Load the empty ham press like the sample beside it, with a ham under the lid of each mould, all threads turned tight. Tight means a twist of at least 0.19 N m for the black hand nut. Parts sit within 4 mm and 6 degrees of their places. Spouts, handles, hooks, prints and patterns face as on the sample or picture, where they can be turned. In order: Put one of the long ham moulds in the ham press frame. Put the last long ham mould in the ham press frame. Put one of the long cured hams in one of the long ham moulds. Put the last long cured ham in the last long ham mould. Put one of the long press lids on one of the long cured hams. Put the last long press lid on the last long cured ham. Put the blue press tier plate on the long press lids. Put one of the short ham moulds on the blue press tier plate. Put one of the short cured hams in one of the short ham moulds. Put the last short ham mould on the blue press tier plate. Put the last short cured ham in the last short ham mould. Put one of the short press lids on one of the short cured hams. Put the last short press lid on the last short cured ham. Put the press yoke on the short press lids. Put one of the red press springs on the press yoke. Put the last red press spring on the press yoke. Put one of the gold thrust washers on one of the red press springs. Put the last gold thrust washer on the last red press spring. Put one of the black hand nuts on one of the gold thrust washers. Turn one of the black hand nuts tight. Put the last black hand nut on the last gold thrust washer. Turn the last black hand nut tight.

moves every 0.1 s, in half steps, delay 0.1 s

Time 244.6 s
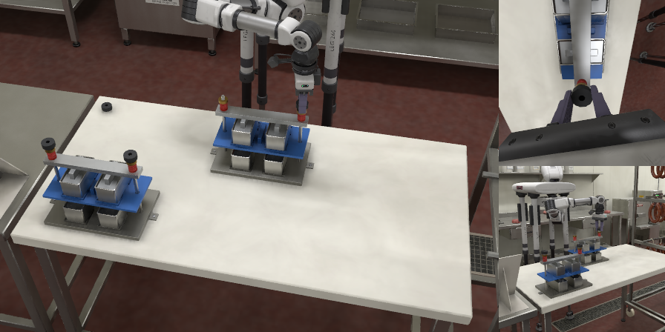C544 R535777603500600500509500600032e462727655

R498496499500522500500
hold
hold
hold
R502502501500498500500
R502502501500484500500
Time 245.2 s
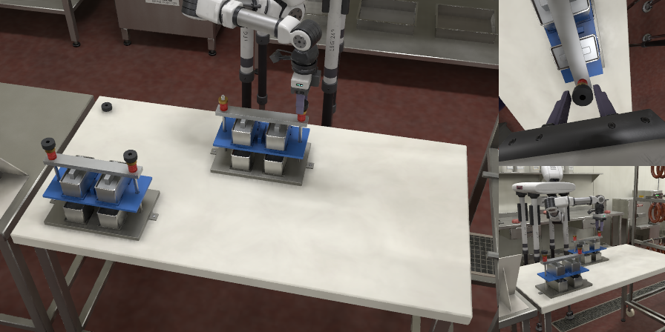C544 R535776603500600500525500597042e463724656

R500502500500464500500
R500502500500430500500e494532488
R500502500500400500500
R500502500500386500500
R500500500500384500500e497546480
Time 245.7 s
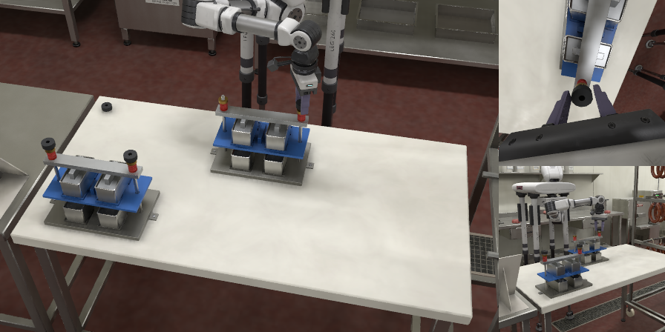C544 R535776603500600500469500595042e462730654

R502500501500384500500e499536484
R500500500499384502500e501508496
R500500500499382502500
R500500500500382500500e502494501
R500502500501384498500
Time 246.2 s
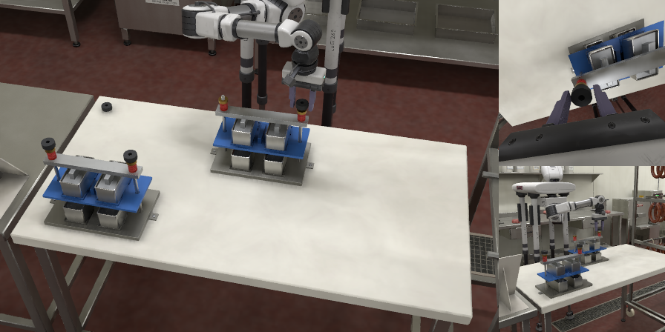C544 R535776603500600499402500521042e461737651

R500498500500384500500e499498502
R502500501500382500500e500498500
R500500500499382502500e501500498
R500500500500384500500e499498502
R500500500500384500500e502496501
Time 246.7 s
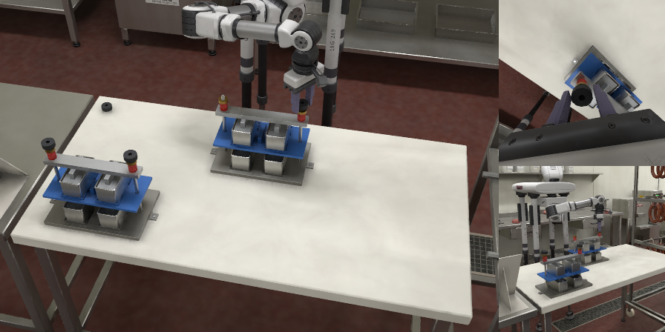C544 R535777603500600499433499426042e461737651

R500500500500384500500e500494503
R500500500500382500500
R498500499500384500500e498498503
R500500500500384500500e500500500
R500498500500384500500e502494501
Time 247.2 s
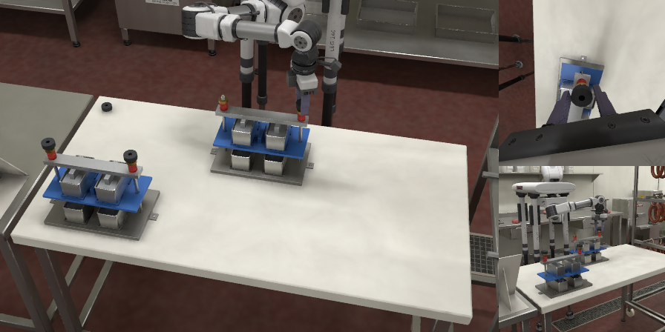C544 R535777603500600499530499405042e461737651

R502500501500382500500e501500498
R500500500500382500500e501502498
R500500500500382500500e500500500
R500500500500384500500
R500500500500386500500e502494501
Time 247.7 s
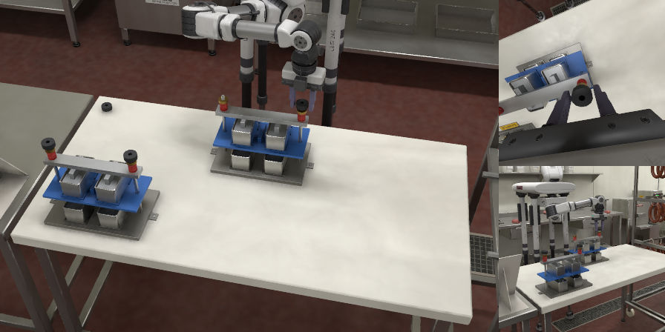C544 R535776603500600499595499469042e461737651

R500502500500394500500e502494501
R498500499499408502500
R500500500500442500500
hold
hold
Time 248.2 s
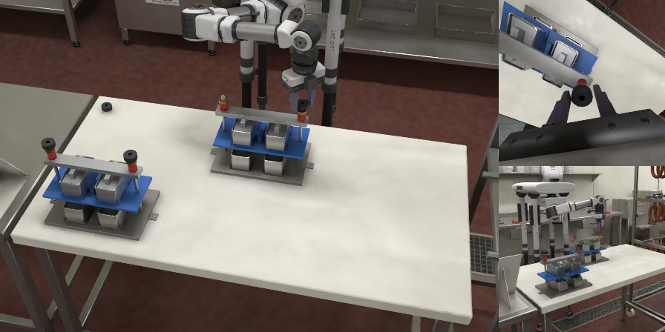C544 R535777603501600500586500551042e461738650

R500500500499500502480
hold
hold
hold
hold
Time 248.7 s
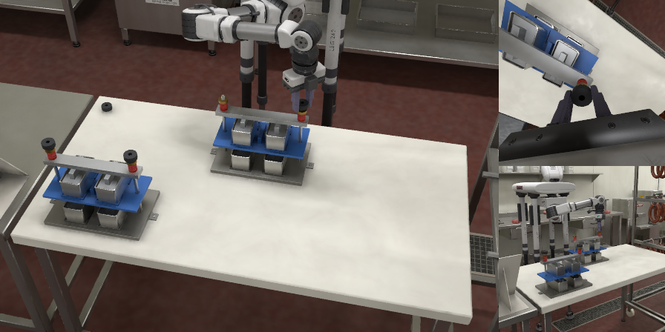C544 R535777603500600499586501551033e461738650

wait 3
R500500500500526500500
R500500500500554500500
R500500500500584500500
R500500500501604498500
R500500500501614498500
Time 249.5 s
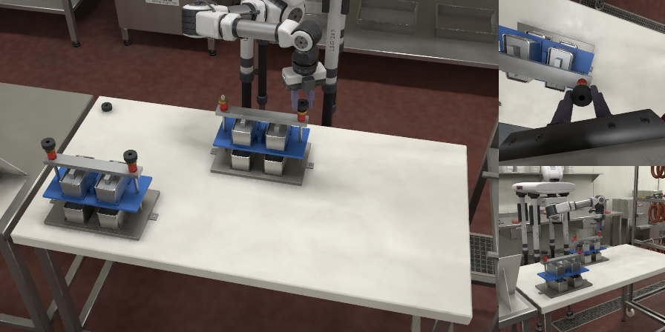C544 R535777603500600499596501528032e461735651

R500500500500614500500
R500498500500614500500e502478511
R500498500498616499500
R500498500498616499500e499494504
R500498500500616500500e499498502
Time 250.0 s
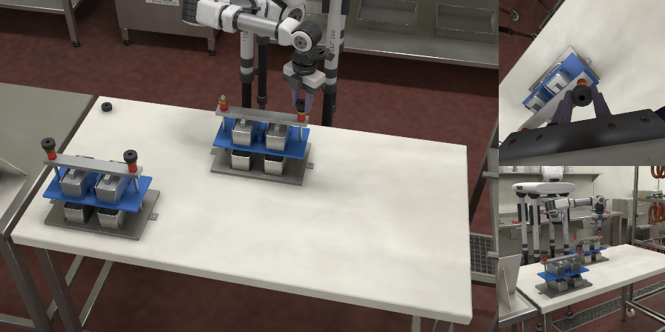C544 R535777603500600500567500426032e462727655

R500498500498614499500e498506499
R500498500498616499500e499498502
R500498500500616500500e498502499
R500498500500616500500e499498502
R500498500500614500500e499502502
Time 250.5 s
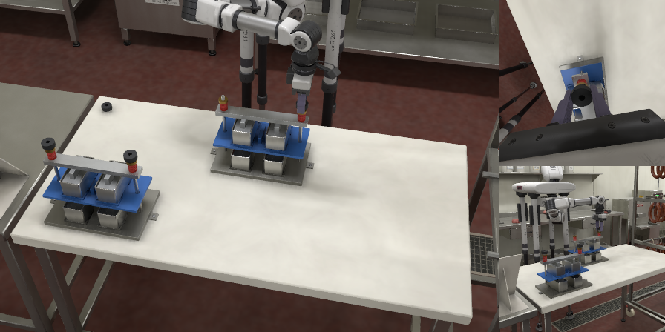C544 R535777603500600500481500402032e462727655

R498498499500616500500e500496503
R498498499500616500500e500500500
R498498499499616502500e500498500
R500498500499616502500e498502499
R498498499500616500500e500498500
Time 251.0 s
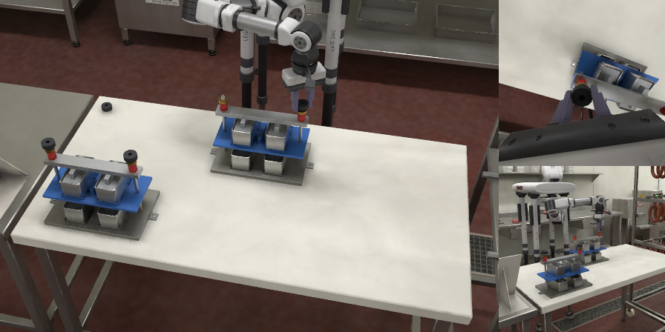C544 R535777603500600500403500475032e462727655

R498498499500616500500e500500500
R498498499499616502500e500496503
R498498499500614500500e500500500
R498498499500614500500e502496501
R498498499500616500500e500500500
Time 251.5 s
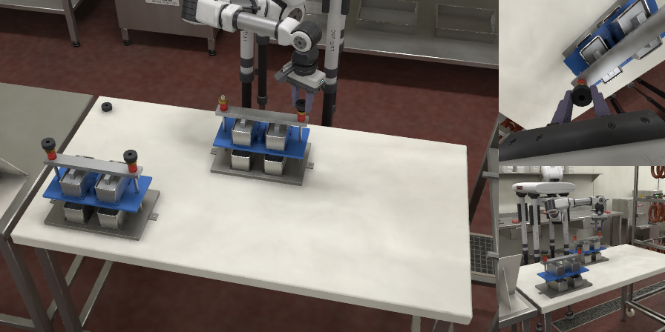C544 R536777603500600500429500571032e462728655

R498498499500616500500e502498501
R498496499500606500500
R498496499500590500510
R498496499500556500500e504480508
hold
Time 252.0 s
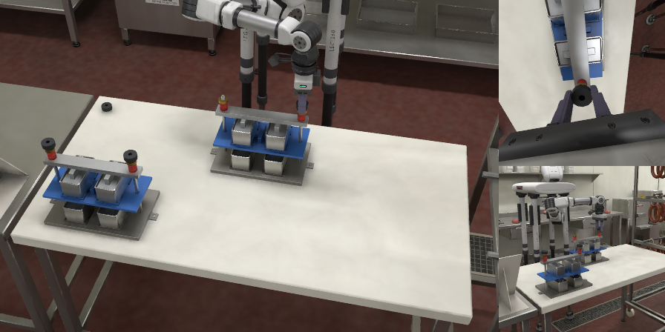C544 R536777603500600500516500599032e463724656

R497498500500504500500
R499502502500498500500
R502502501500484500500
R502502501500462500500
R500502500500430500500
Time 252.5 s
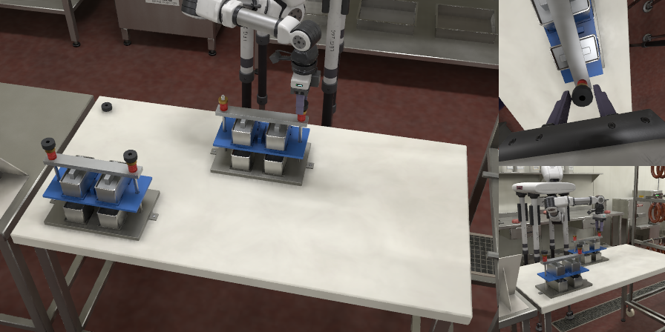C544 R535777603500600499522500598042e463724656

R500502500502402501500
R501500498500386500500e495546479
R503500500500382500500
R500502500499384502500
R499500502499384502500e499520492
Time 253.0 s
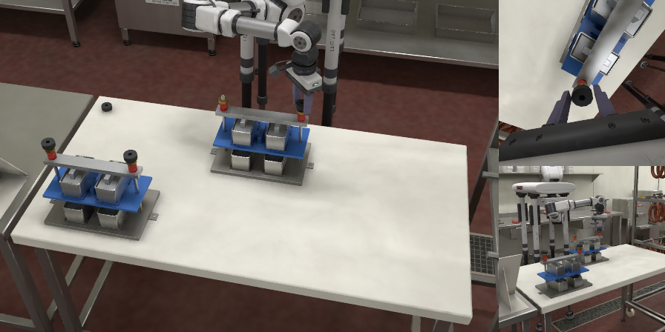C544 R535777603500600500442500581042e461733652

R500500500500384500500e500506497
R500500500500382500500
R500500500500382500500e500500500
R500500500500384500500
R500498500500384500500e500492503
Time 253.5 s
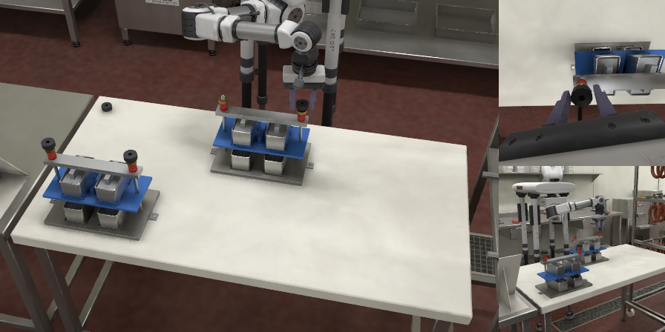C544 R535777603500600500400500490042e461737651

R502500501500384500500
R500500500500384500500e500494503
R500502500500382500500e500500500
R498500499500382500500e500500500
R500500500500382500500e500498500
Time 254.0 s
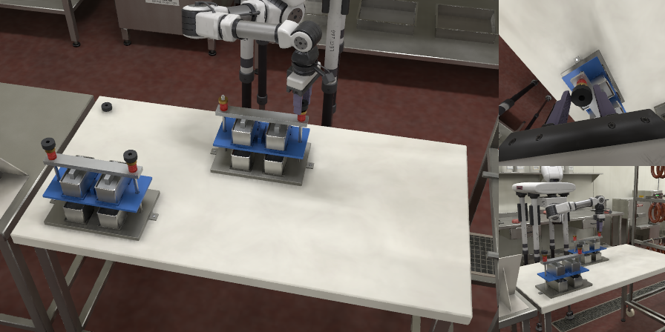C544 R535777603500600500458500409042e461737651

R500500500500384500500e500500500
R500500500500384500500e500492503
R500500500500384500500
R500498500500384500500e500494503
R502500501500382500500e500500500
